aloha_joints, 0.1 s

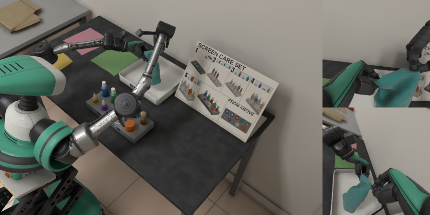R joints 136 28 -70 40 101 -89 -25, 715 -200 247, 3 7 -100, 71 70 7, 0, tips 15 45 122, 21 57 125, 4 55 124, -13 53 122, -28 55 109. L joints 120 13 -78 70 66 -50 91, 738 -133 147, 13 -76 -64, -99 -16 -1, 0, tips 16 -46 122, 21 -55 125, 4 -48 124, -13 -47 122, -28 -50 109. Torso joints 59. Base. Camera -159 -912 1124, 52 41 -75, 62 -78 1
[2.092, 0.229, -1.358, 1.228, 1.149, -0.870, 1.594, 0.00, 0.016, -0.046, 0.122, 0.021, -0.055, 0.125, 0.004, -0.048, 0.124, -0.013, -0.047, 0.122, -0.028, -0.050, 0.109, 2.378, 0.481, -1.229, 0.705, 1.763, -1.546, -0.432, 0.00, 0.015, 0.045, 0.122, 0.021, 0.057, 0.125, 0.004, 0.055, 0.124, -0.013, 0.053, 0.122, -0.028, 0.055, 0.109, 0.059, 0.000, 0.000, 0.000]

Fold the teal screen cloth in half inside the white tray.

[2.094, 0.227, -1.352, 1.213, 1.175, -0.873, 1.549, 0.00, 0.017, -0.061, 0.115, 0.020, -0.044, 0.121, 0.005, -0.044, 0.122, -0.012, -0.048, 0.122, -0.027, -0.049, 0.109, 2.377, 0.488, -1.232, 0.722, 1.757, -1.538, -0.410, 0.00, 0.017, 0.057, 0.116, 0.020, 0.047, 0.121, 0.004, 0.053, 0.123, -0.013, 0.053, 0.122, -0.027, 0.054, 0.109, 0.059, 0.000, 0.000, 0.000]
